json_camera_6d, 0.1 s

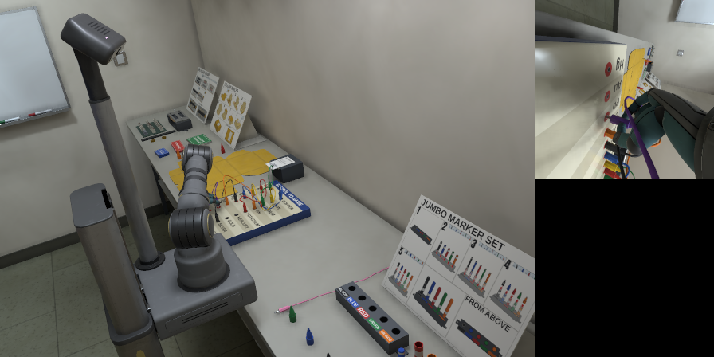R -199 93 1921, 76 29 59, -49 -33 80, 2, tips 14 28 90, 15 48 92, 6 38 53. Base. Camera 981, -14 -88 -45
{"arm": {"position": [-0.199, 0.093, 1.921], "rotation": [-0.428, 0.897, 0.107, -0.495, -0.331, 0.803], "gripper": 0.002, "thumb": [0.014, 0.028, 0.090], "index": [0.015, 0.048, 0.092], "middle": [0.006, 0.038, 0.053]}, "base": [0.000, 0.000, 0.000]}

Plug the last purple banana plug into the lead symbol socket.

{"arm": {"position": [-0.197, 0.102, 1.923], "rotation": [-0.451, 0.886, 0.107, -0.472, -0.338, 0.814], "gripper": 0.000, "thumb": [0.017, 0.046, 0.080], "index": [0.019, 0.031, 0.081], "middle": [0.006, 0.038, 0.053]}, "base": [0.000, 0.000, 0.000]}
